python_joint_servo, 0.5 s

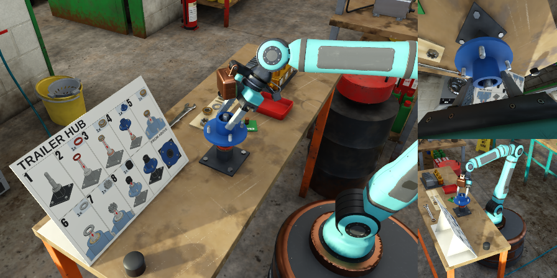R joints -37 -24 119 23 56 -41, 384 333 1018, 20 55 -81, -94 34 0, 58. Base. Camera -230 868 1644, 60 -46 -65, -61 -79 -1
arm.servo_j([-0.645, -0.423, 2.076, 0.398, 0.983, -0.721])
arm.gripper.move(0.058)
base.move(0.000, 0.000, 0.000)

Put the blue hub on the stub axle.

arm.servo_j([-0.641, -0.426, 2.105, 0.410, 0.958, -0.739])
arm.gripper.move(0.048)
